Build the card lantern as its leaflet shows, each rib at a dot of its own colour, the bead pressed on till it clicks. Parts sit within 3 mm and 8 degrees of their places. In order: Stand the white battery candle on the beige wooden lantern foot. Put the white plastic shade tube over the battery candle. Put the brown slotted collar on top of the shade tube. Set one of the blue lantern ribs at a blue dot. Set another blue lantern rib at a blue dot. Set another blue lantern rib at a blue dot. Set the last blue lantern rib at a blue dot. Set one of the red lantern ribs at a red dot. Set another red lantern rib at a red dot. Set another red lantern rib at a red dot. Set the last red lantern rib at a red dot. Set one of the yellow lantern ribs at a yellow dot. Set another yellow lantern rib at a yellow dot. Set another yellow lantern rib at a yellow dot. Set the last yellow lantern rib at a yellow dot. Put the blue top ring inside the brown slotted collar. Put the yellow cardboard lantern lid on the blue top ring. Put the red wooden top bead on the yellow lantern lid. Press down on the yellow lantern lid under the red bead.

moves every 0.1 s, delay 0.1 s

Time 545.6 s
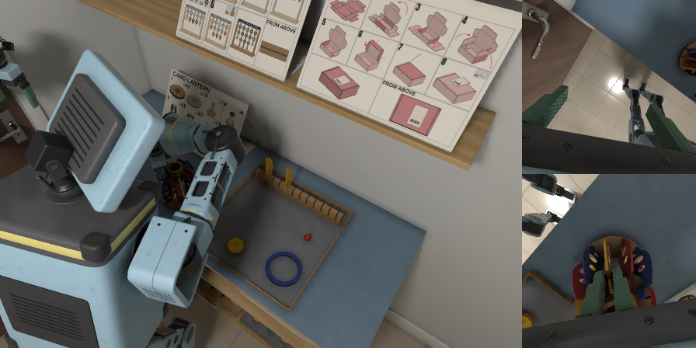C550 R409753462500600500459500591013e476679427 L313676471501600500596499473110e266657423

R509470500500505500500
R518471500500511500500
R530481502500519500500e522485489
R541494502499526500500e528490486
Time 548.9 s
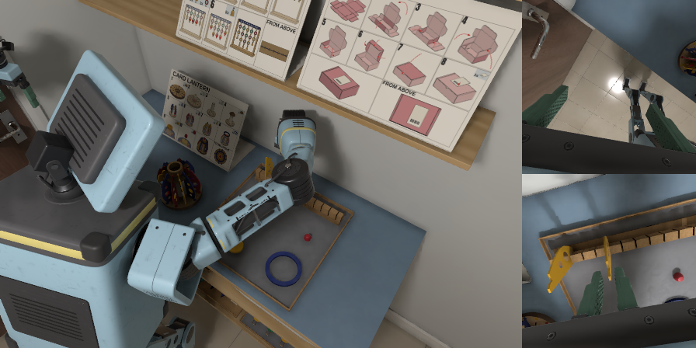C550 R526750469501600499581499442018e520679394 L313676471501600500596499473110e266657423

R500514501
R500509500
hold
hold
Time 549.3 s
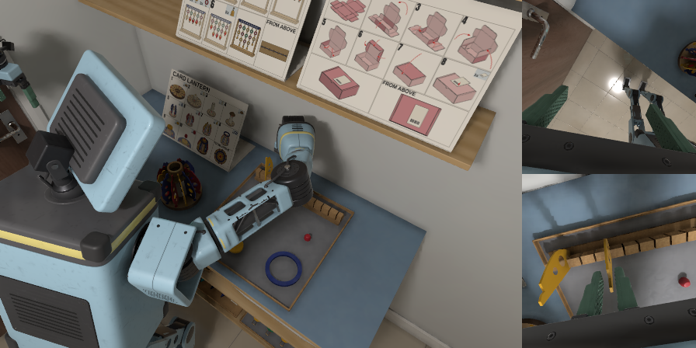C550 R526755469501600499581499442018e520681394 L313676471501600500596499473110e266657423

R500500500500499500482
hold
hold
hold
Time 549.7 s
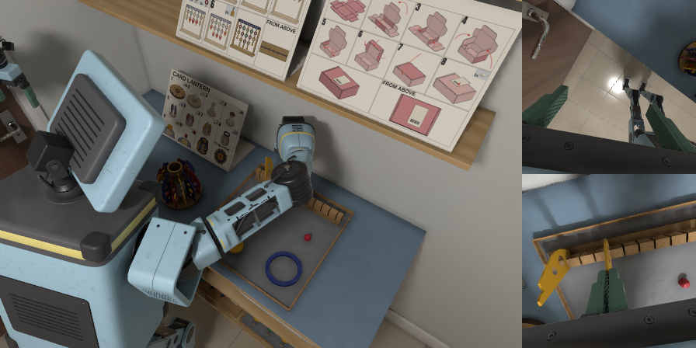C550 R526755469501600499582499442003e520681394 L313676471501600500596499473110e266657423

hold
hold
R500488500e499491499
R499475499
R495463495
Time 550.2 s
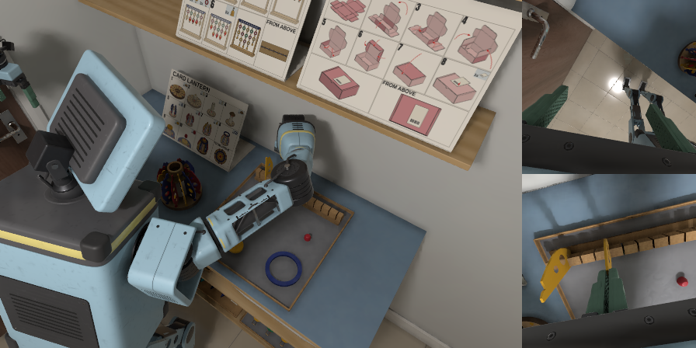C550 R526749469501600499582499442003e520678394 L313676471501600500596499473110e266657423

R490461488
R481472475
R471490465
R462499473499496500500
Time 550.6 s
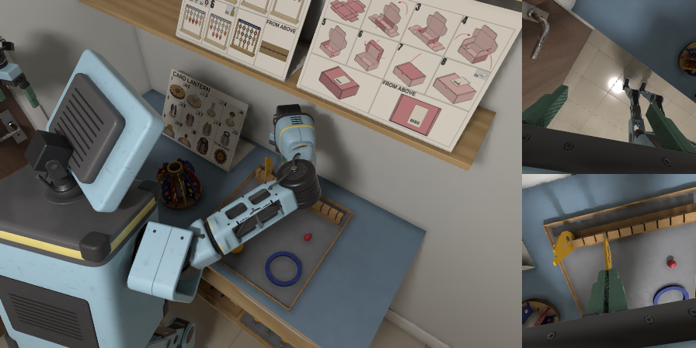C550 R518738459501600500582499442003e525672383 L313676471501600500596499473110e266657423

R456500491499492500500e498492500
R452500511500489500500e488491520
R451500525500487501500
R451501529500486501500
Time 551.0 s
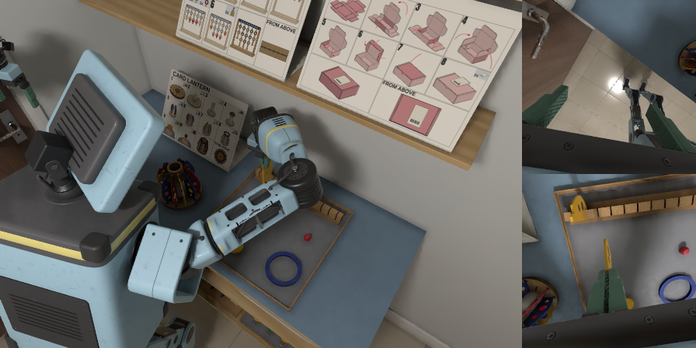C550 R498738461501600499590499456003e521669389 L313676471501600500596499473110e266657423

R452500530500487501500
R453500529500487500500
R452500529500486500500
R452500529501486501500
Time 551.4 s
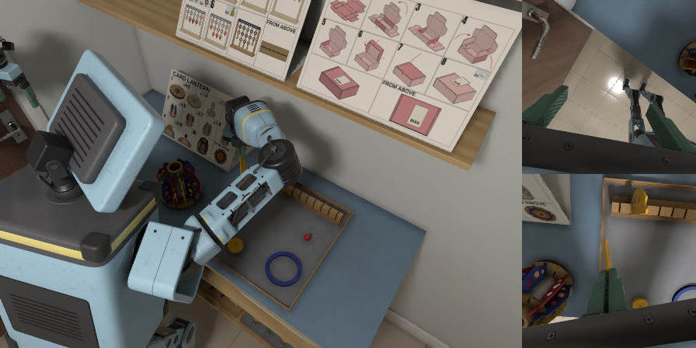C550 R477738474501600499597499475003e509669405 L313676471501600500596499473110e266657423

R452500530501486501500e463501532
R453500530501486500500
R453500529501486500500
R453501529500487500500
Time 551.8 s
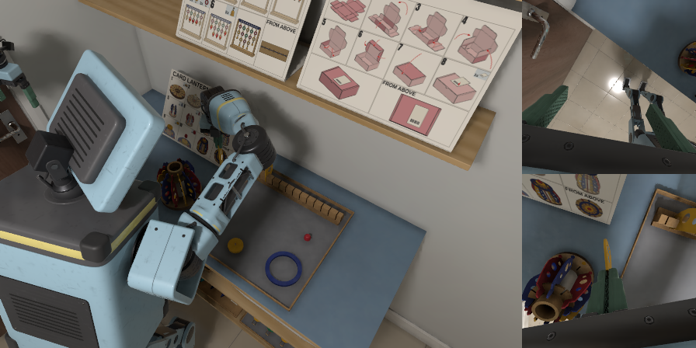C550 R456738487501600500600499496003e491671419 L313676471501600500596499473110e266657423

R452500528500487500500
R451500526501486500500
R450501523501486501500
R448502517501486500500
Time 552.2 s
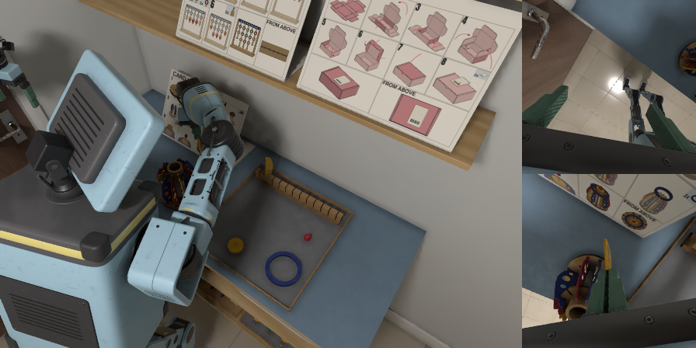C550 R435738498500600499599500517003e468677428 L313676471501600500596499473110e266657423

R446504511501486500500
R447508500501486500500
R453512490501486500500
R473514481501491500500
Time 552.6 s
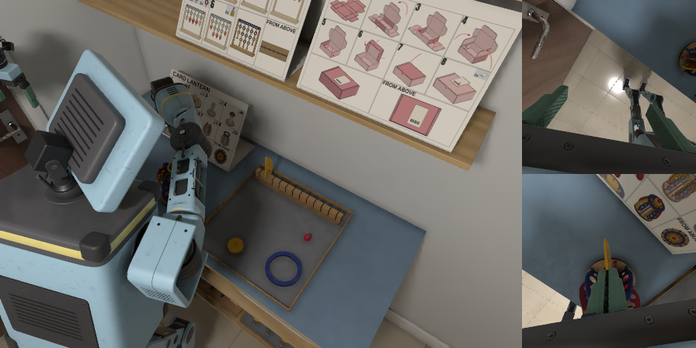C550 R412741498500600500593500538003e449681430 L313676471501600500596499473110e266657423

R492516473500496499500
R504516473
R507514476
R506509483500500500500e519494497
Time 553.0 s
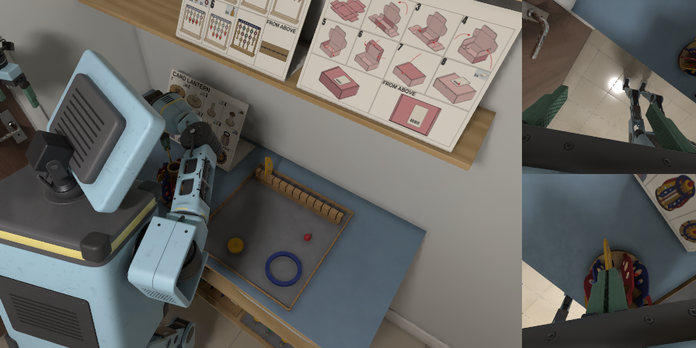C550 R411748487501600501591499541003e461679429 L313676471501600500596499473110e266657423

R503504492
hold
hold
hold
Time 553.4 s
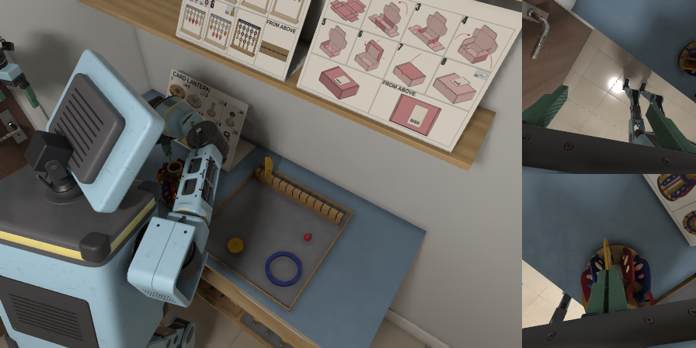C550 R412750485501600501591498541003e463678429 L313676471501600500596499473110e266657423

hold
R502501499
R503502499
hold
hold
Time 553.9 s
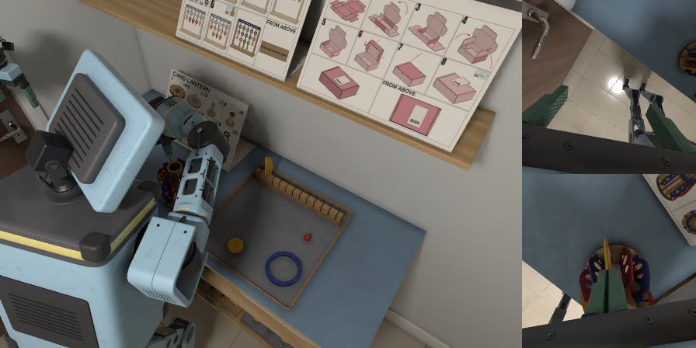C550 R413750485501600501591498541003e464678429 L313676471501600500596499473110e266657423

R501500499
R502500496
R503500493
R504500491
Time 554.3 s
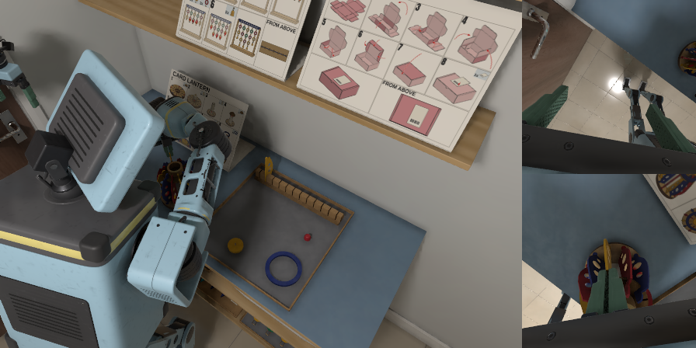C550 R414750483501600501591498541003e466678429 L313676471501600500596499473110e266657423

R503500493
R501500497
hold
hold
R501500496499500500500
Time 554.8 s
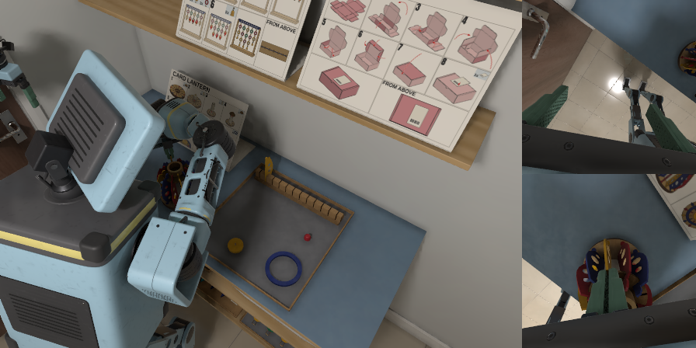C550 R415750481501600501591498541003e468677428 L313676471501600500596499473110e266657423

R502500493
R502501494
R501503497
R500506499
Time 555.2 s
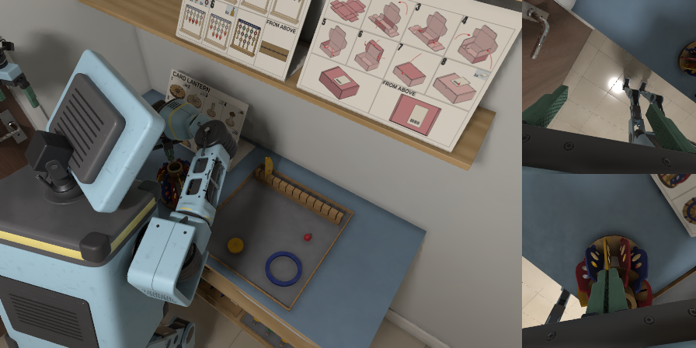C550 R415750479501600500591499541003e469677428 L313676471501600500596499473110e266657423

R500508500
R500509500
R500508500
R500505500
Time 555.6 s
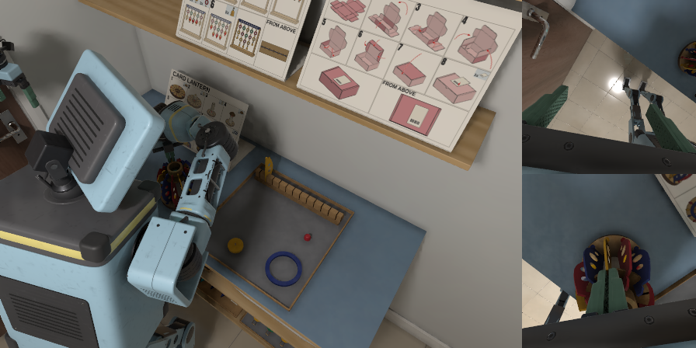C550 R415754479501600500591499541003e469678428 L313676471501600500596499473110e266657423

hold
hold
R501503500500500500510
hold
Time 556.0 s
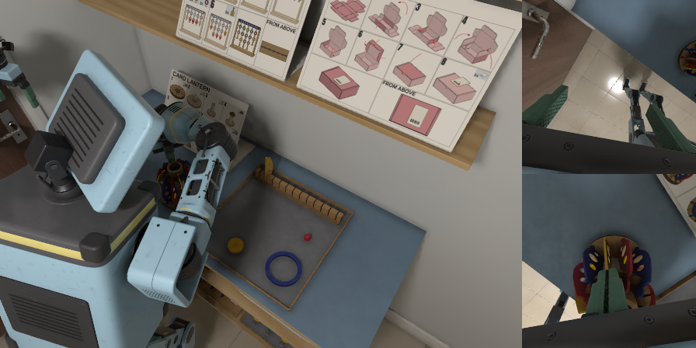C550 R415754479501600500591499541009e469679428 L313676471501600500596499473110e266657423

R500501500
hold
hold
hold
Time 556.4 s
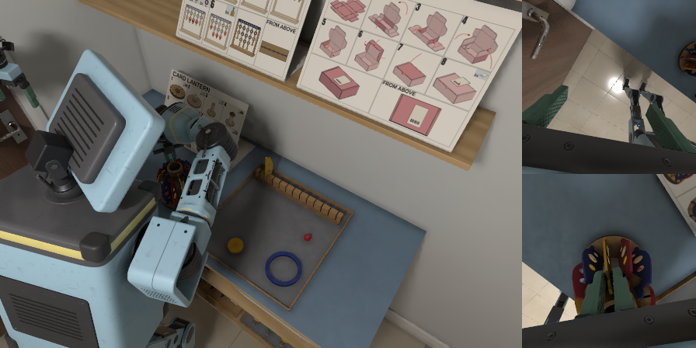C550 R415755479501600500591499541013e469679428 L313676471501600500596499473110e266657423

hold
R500489500
R502478500500501500505
R513470501500504500500
R525471501500508500500
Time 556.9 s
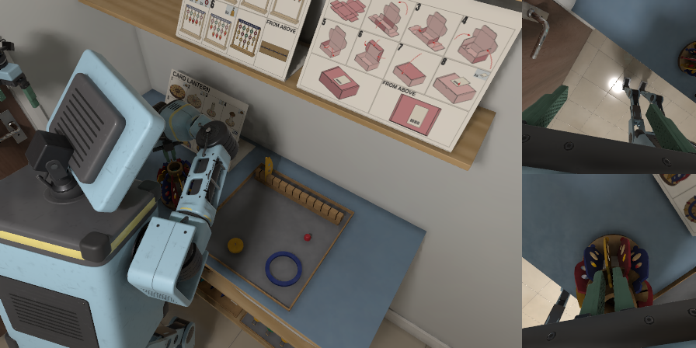C550 R416748479501600500592499540018e472674427 L313676471501600500596499473110e266657423

R539481502500513500500
R550495501500516500500
R555502501500517500500e534496486
R555502502500518500500
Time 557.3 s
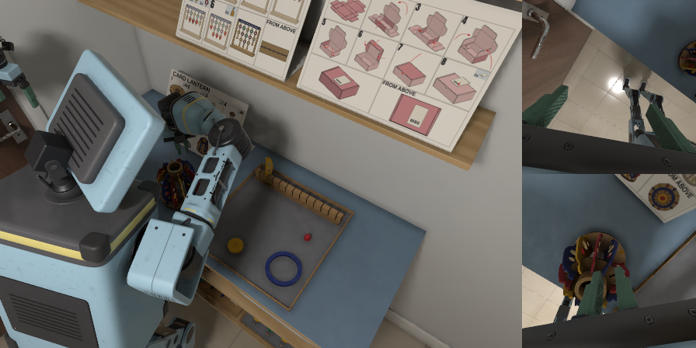C550 R435742480501600500598499521018e485671421 L313676471501600500596499473110e266657423

R554501502500518500500
R554501502500518501500
R554502502500517501500
R554502502500517500500
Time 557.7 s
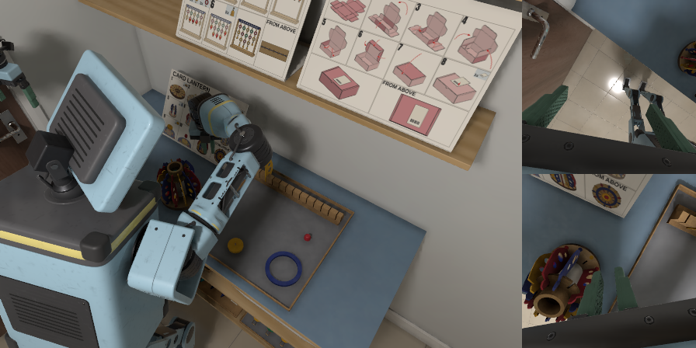C550 R458743481500600500600500493018e498672415 L313676471501600500596499473110e266657423

R554502502500518500500
R554502502500518500500e517503487
R554502501500517500500e514502489
R554501502500518500500
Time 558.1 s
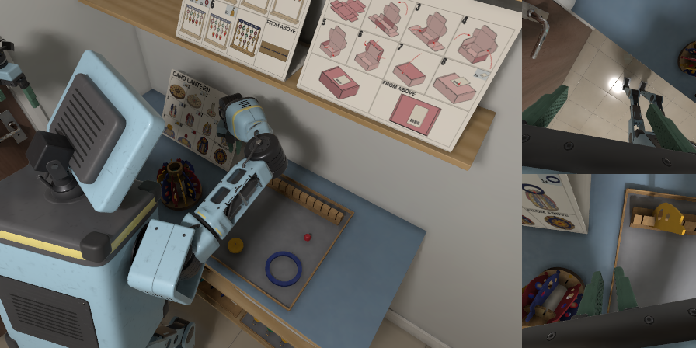C550 R482743482500600500595500467018e506673409 L313676471501600500596499473110e266657423

R553502501500518500500
R549503501500516500500
R535509501499511499500
R519514501499506498500
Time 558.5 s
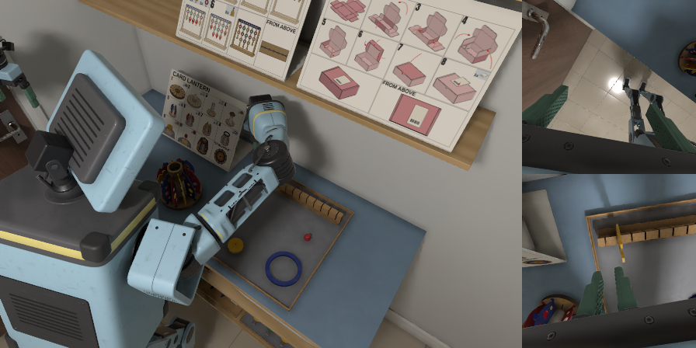C550 R504745483500600500583500445018e509677407 L313676471501600500596499473110e266657423

R507510501
hold
R500500500500500500500
hold
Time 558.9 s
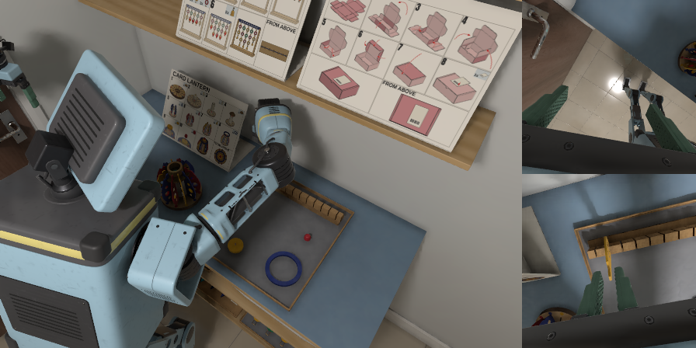C550 R507748483501600499582499442018e509678407 L313676471501600500596499473110e266657423

hold
R499507500
R500514501
R500517500
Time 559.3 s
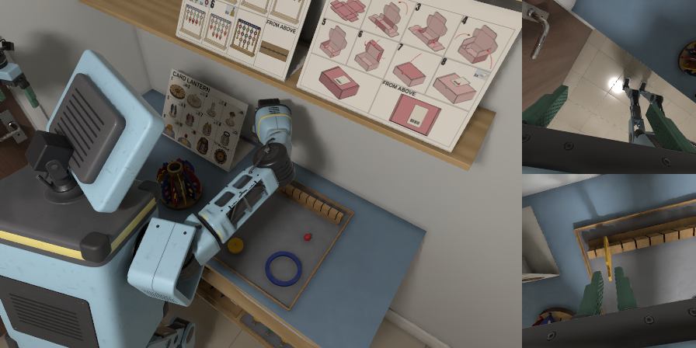C550 R507750483501600499582499442018e509680408 L313676471501600500596499473110e266657423

R500515500
R500509500
hold
hold
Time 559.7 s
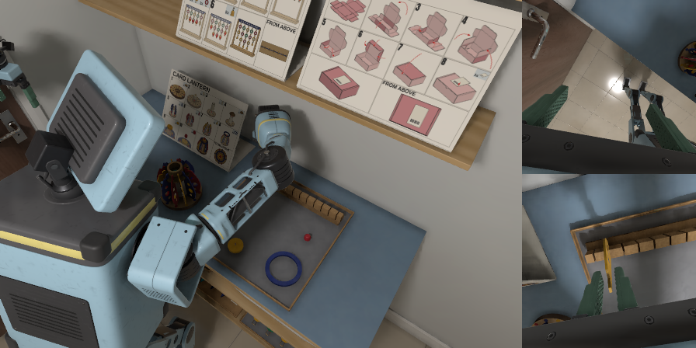C550 R507755483501600499582499442018e508682408 L313676471501600500596499473110e266657423

R500500500500500500482
hold
hold
hold
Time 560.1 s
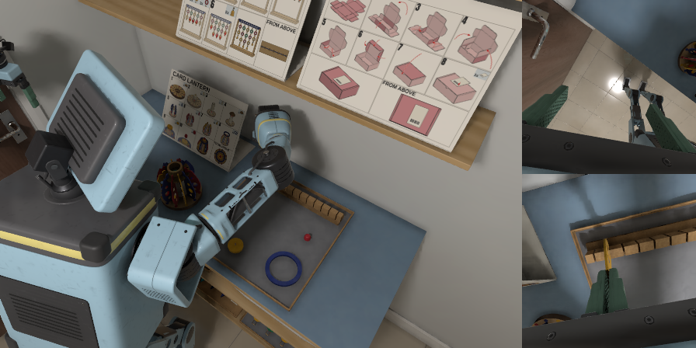C550 R507755483501600499582499442003e508682408 L313676471501600500596499473110e266657423

hold
hold
R500490500
R499479500
R498465498
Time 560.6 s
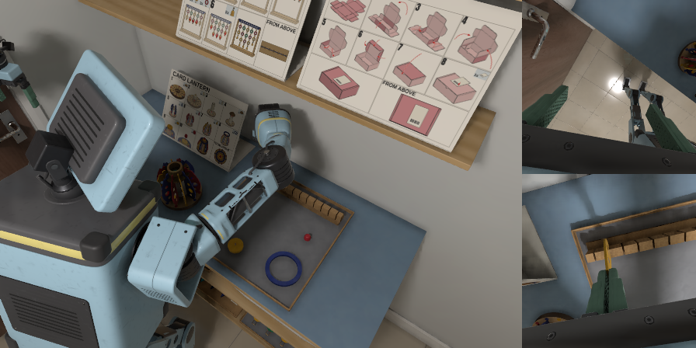C550 R507751483501600499582499442003e509679408 L313676471501600500596499473110e266657423

R495460494
R486470482e511476483
R476487469
R468497466500502500500
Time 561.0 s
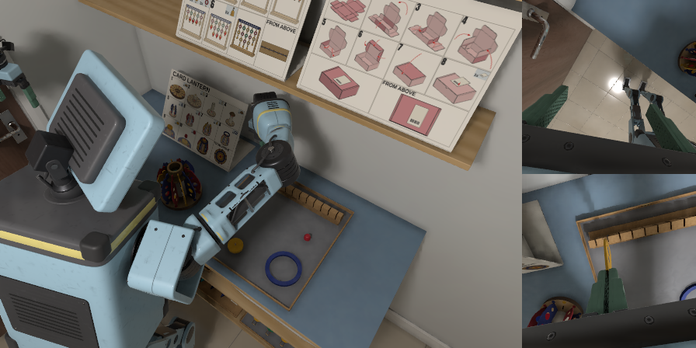C550 R501739475501600500582499442003e513670400 L313676471501600500596499473110e266657423

R464500472500505500500
R458503489499510501500
R453504507499514501500
R451504517500517501500
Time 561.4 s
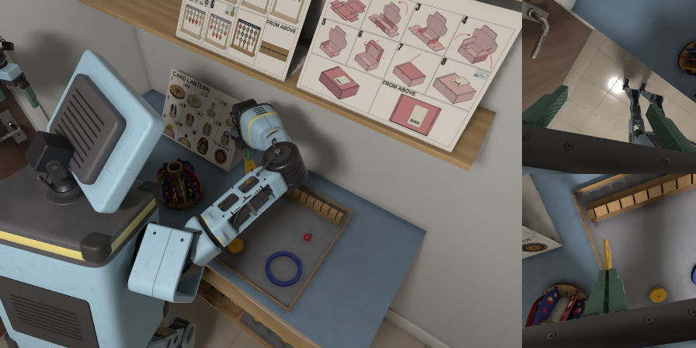C550 R483739470501600499573499431003e512667401 L313676471501600500596499473110e266657423

R451505518500517501500e472497527
R452505517500517501500e469495526
R453504517501517501500e469497524
R453506513501516500500e471502522
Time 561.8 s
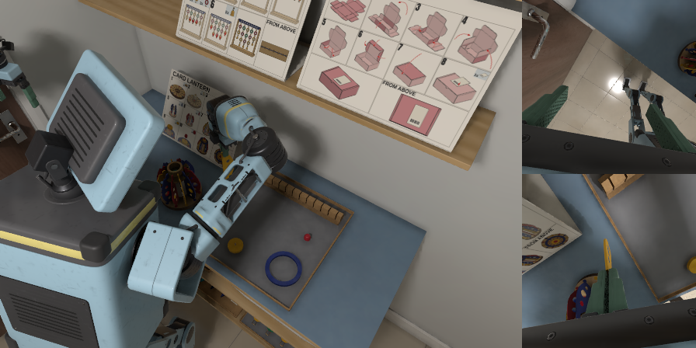C550 R462741477500600500552500415003e499666412 L313676471501600500596499473110e266657423

R455508508500513500500e472502519
R458513500500508500500
R463514494500503499500
R470514491
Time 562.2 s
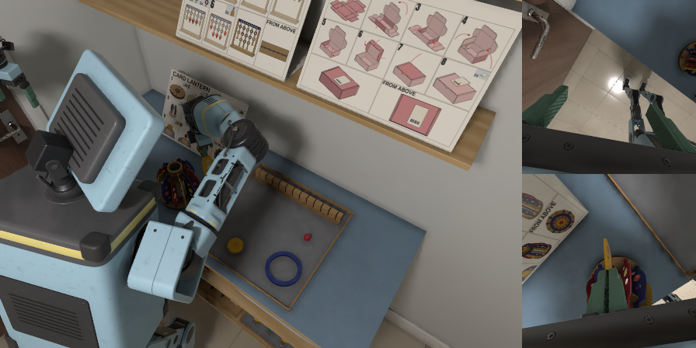C550 R444746478501600500541500409003e488667419 L313676471501600500596499473110e266657423

R479509493
R489505496
hold
hold
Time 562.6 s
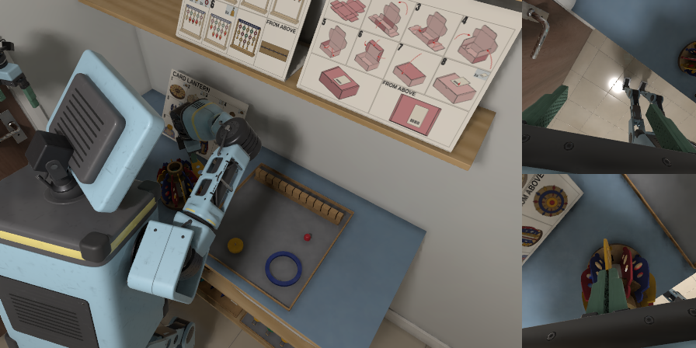C550 R438749476502600500541499409003e485668421 L313676471501600500596499473110e266657423

hold
R499502500
R498504500
R497503499
R497501498
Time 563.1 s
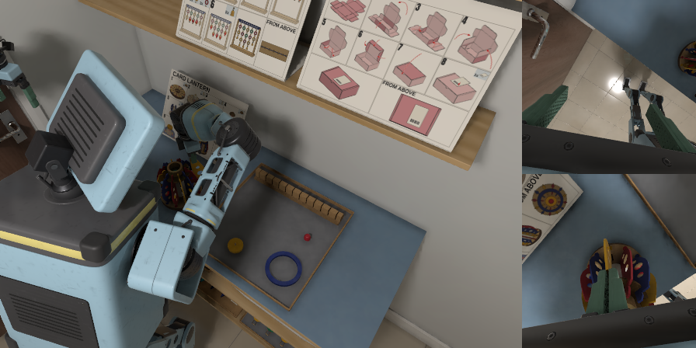C550 R437750475501600500541499409003e485669421 L313676471501600500596499473110e266657423

R493500497
R491500496
R493500497
hold
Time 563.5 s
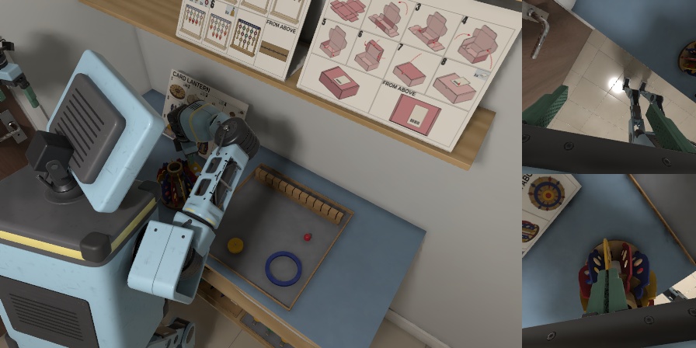C550 R435750474502600500541500409003e484668421 L313676471501600500596499473110e266657423

hold
hold
R496500497
R493501495
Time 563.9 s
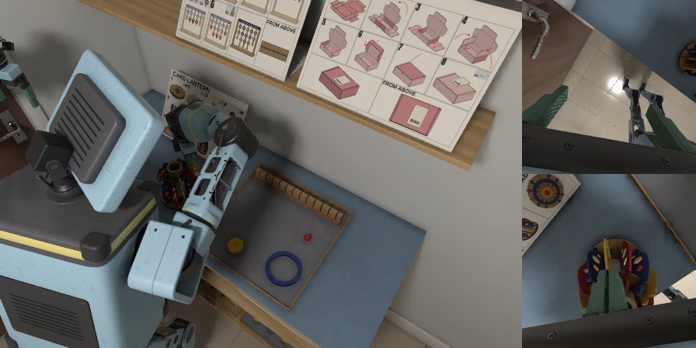C550 R434750473501600500541499409003e484668421 L313676471501600500596499473110e266657423

R494501496
R497502498
R499505500
R500509500
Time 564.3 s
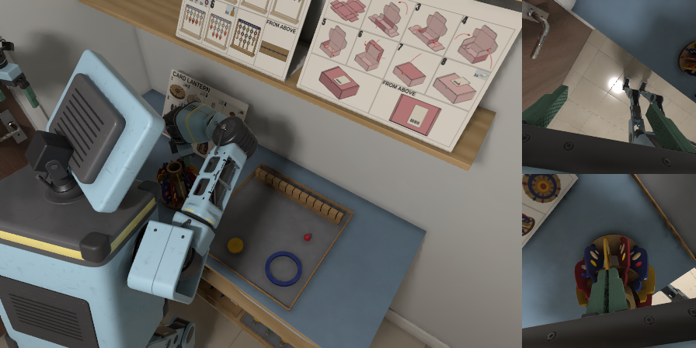C550 R432751472502600500541499409003e483668422 L313676471501600500596499473110e266657423

R500510500
R500508500
R500505500
hold
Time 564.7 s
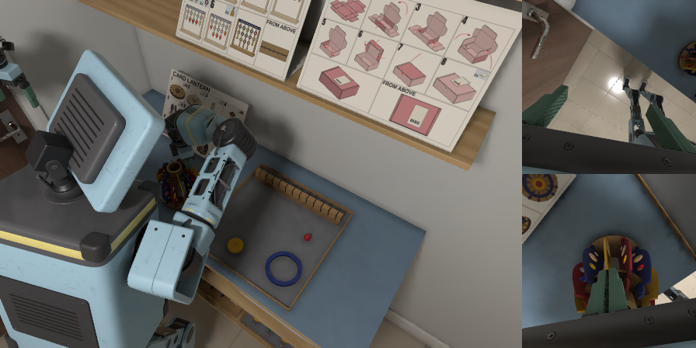C550 R432754472501600500541500409003e483670422 L313676471501600500596499473110e266657423

hold
R501503500499500500510
hold
hold
hold
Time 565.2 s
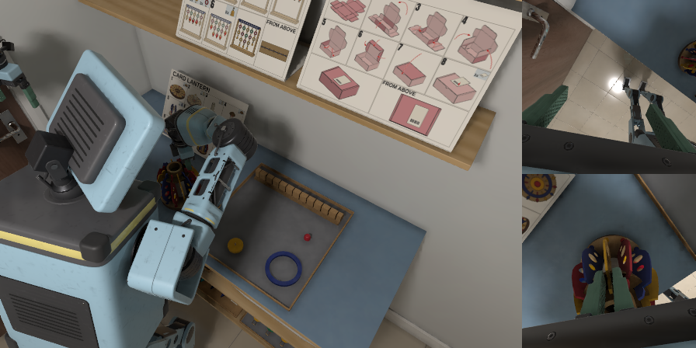C550 R432755472501600499541499409013e483670423 L313676471501600500596499473110e266657423

hold
hold
hold
R500489500
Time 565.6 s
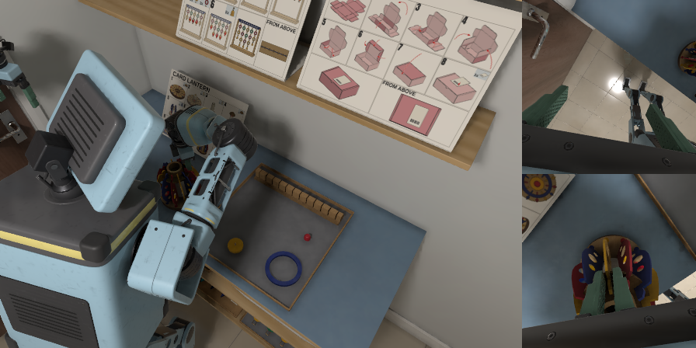C550 R432755472502600499541499409013e483670422 L313676471501600500596499473110e266657423

R500477499
R501463498501499500500
R505459495501496501517
R519472485502487504500
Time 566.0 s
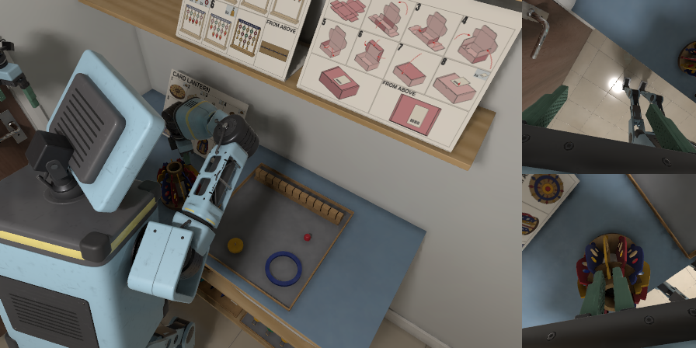C550 R433741471501600501543500410019e485663419 L313676471501600500596499473110e266657423

R533493475503478506500
R539508470505474507500
R539514469506473508500e552511461
R538517469506473507500
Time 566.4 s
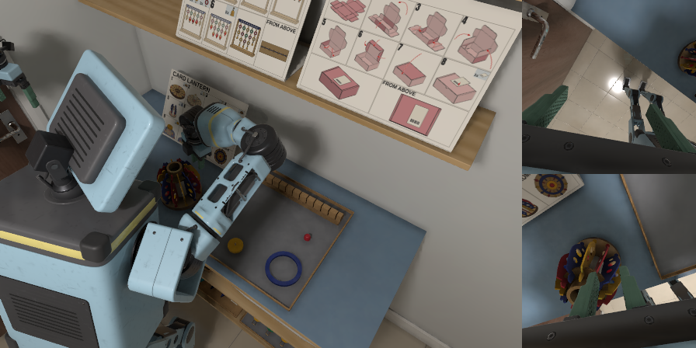C550 R448742459489599505572511432030e508665405 L313676471501600500596499473110e266657423

R537517470507474506500
R537517470508474506500
R538518470509473506500
R539517470510474505500
